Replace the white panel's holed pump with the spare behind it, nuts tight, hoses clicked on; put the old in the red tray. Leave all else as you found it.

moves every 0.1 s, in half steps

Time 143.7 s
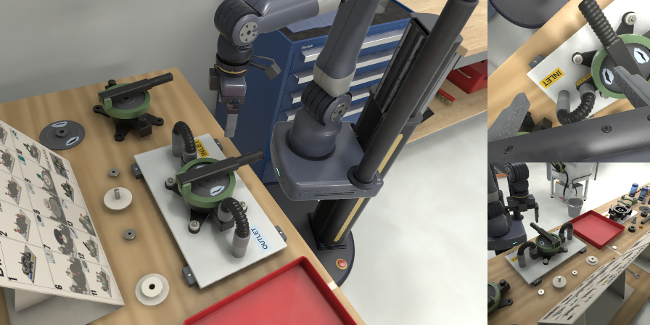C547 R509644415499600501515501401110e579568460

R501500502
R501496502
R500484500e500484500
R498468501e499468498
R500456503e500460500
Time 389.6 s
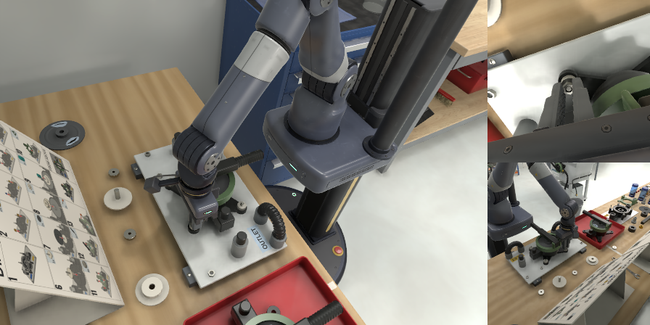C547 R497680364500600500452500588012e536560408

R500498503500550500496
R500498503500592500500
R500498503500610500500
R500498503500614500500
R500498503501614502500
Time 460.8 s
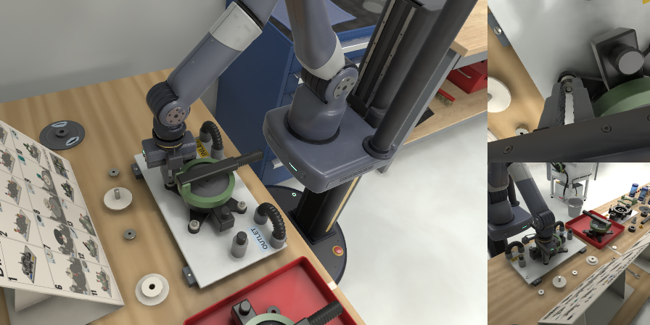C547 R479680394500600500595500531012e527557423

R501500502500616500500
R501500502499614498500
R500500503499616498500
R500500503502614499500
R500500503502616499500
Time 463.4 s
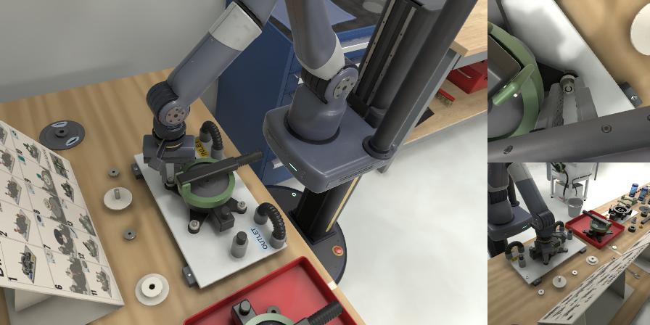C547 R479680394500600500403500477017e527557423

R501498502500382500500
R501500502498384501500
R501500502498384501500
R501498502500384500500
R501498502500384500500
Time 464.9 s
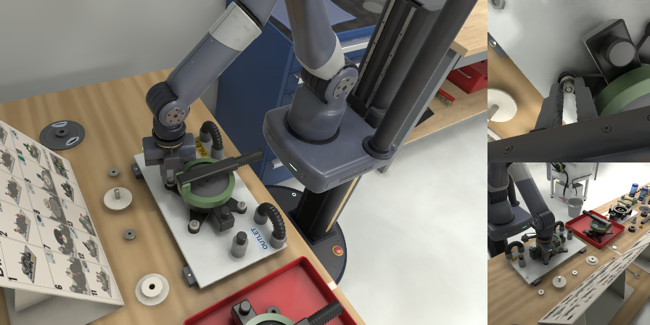C547 R479680394500600500593500537017e527557423

R501498502498386501500
R498498501500382500500
R500498500500384500500
R501500502498386501500
R501500502498392501491
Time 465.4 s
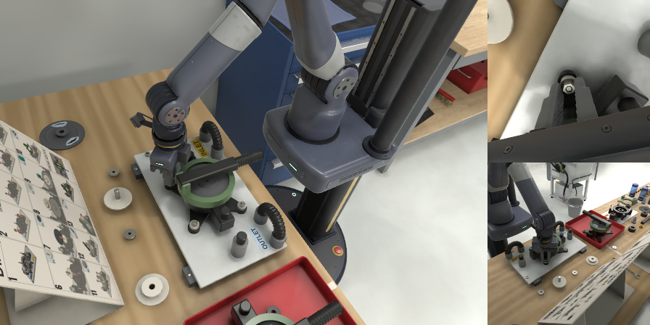C547 R479680394500600500511500599017e527557423

R500498503500432500500
hold
hold
R501498502498508501500
R501498502500548500500
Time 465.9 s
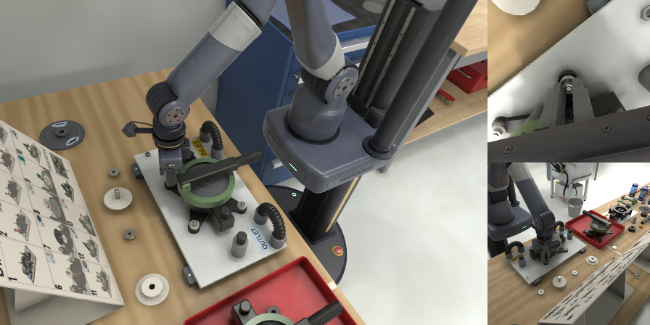C547 R479680394500600500483500598012e527557423

R501498502500592500500
R501498502500612500500
R501498502502614499500
R501498502502614499500
R501498502500616500500
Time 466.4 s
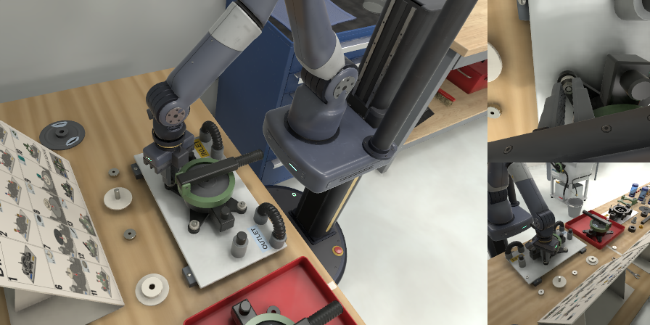C547 R479680394500600500573500569012e527557423

R501498502500616500500
R501498502500616500500
R501498502500616500500
R501498502500616500500
R501498502502616499500
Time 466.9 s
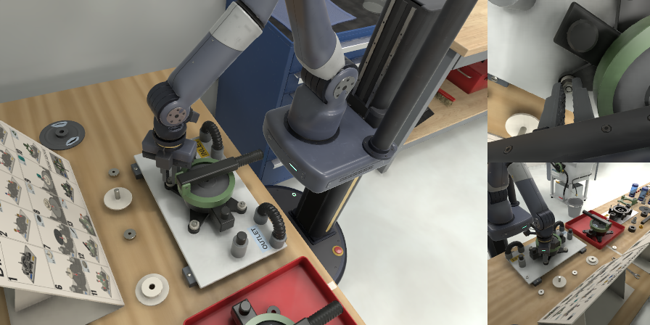C547 R479680394499600500595501468012e527557423

R501498502500618497500
R501498502499616498500
R500498503500614500500
R500498503500614500500
R500498503500614500500
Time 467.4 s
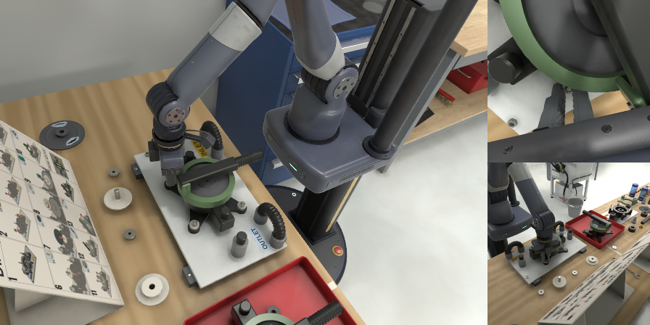C547 R479680394500600500525500403012e527557423

R500498503500616500500
R500498503500616500500
R500498503502614499500
R500498503502614499500
R500498503500616500500
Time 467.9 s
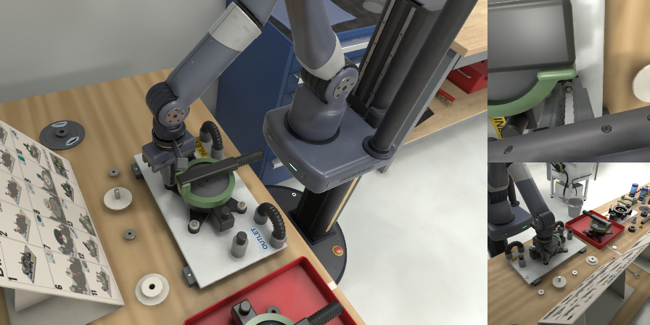C547 R479680394501600500419500442012e527557423

R500498503501614502500
R500498503501614502500
R500498503500608500510
R500498503500568500505
R501500502500516500500
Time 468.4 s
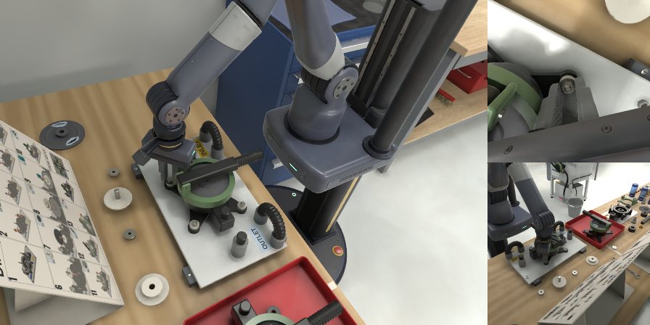C547 R479680394500600499404500529019e527557423

R503500500500454500500
R501498502500408500500
R501498502500386500500
R501498502500384500500
R501500502498384501500
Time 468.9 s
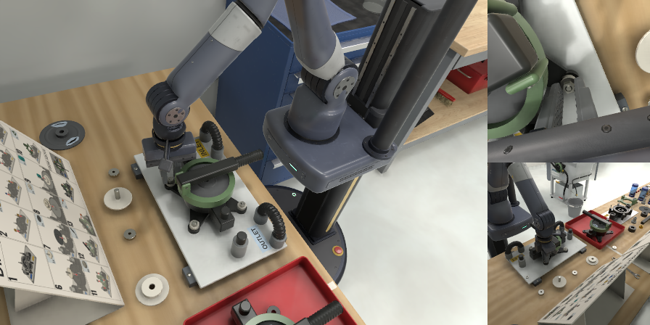C547 R479680394500600500406500465017e527557423

R500500500498384501500
R501498502500384500500
R501498502500386500500
R501498502498386501500
R501498502498386501500
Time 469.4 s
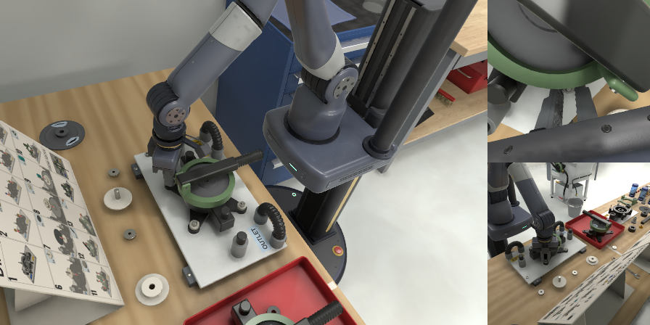C547 R479680394500600500499500400017e527557423

R501498502500386500500
R500500503500386500500
R500500503500386500500
R501498502500384500500
R501498502500384500500
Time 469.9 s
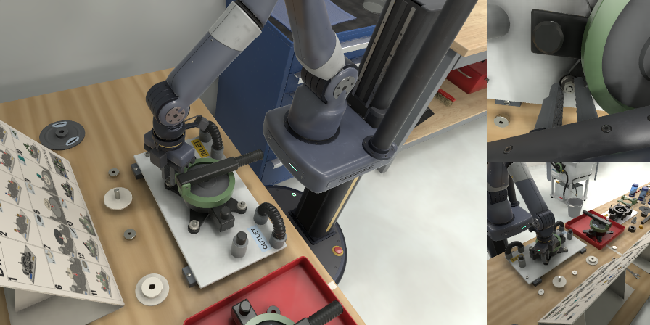C547 R479680394500600500582500442017e527557423

R500498500498384501500
R500500500498384501500
R501500502498384501500
R501498502500384500500
R501498502500386500500
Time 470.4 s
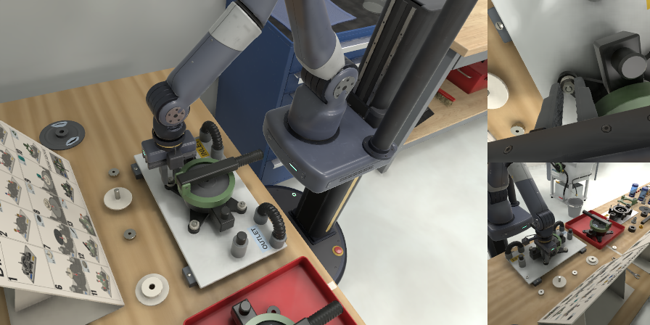C547 R479680394500600500583500556017e527557423

R501498502498386501500
R501498502498384501500
R500498503498384501500
R501500502500394500491
R501500502500434500500
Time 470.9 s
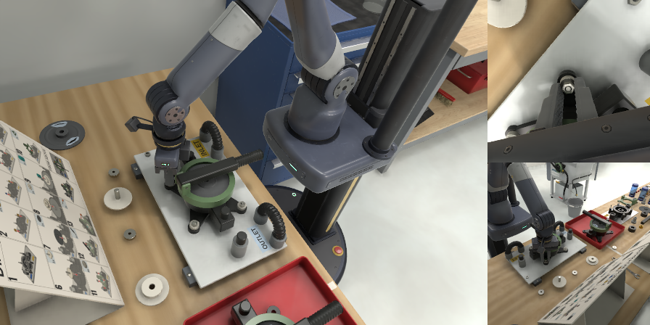C547 R479680394500600500491500600015e527557423

R501500502500476500500
hold
hold
hold
R501498502500548500500
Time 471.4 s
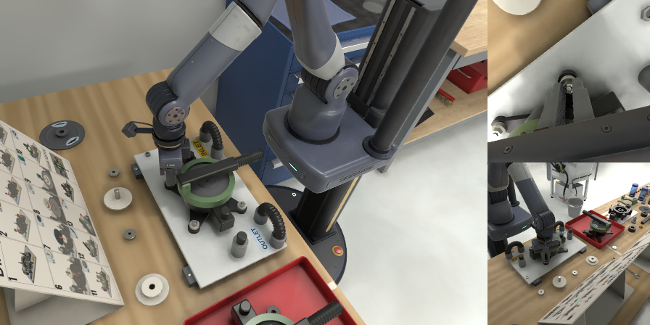C547 R479680394500600500481500598012e527557423

R500500503500598500500
R500500503500614500500
R500500503500616500500
R501500502500614500500
R501498502502616499500
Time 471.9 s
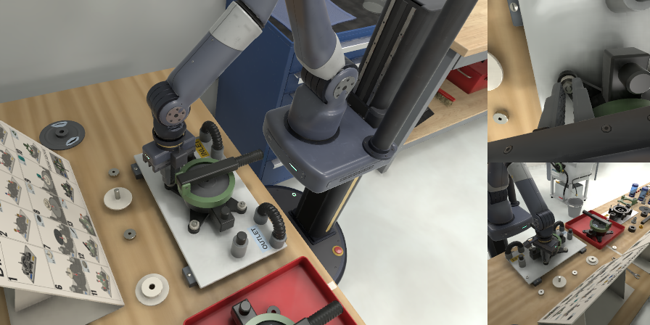C547 R479680394500600499580501560012e527557423

R501498502502614499500
R500498503502614499500
R500500503500616500500
R500500503500616500500
R500500503500614500500
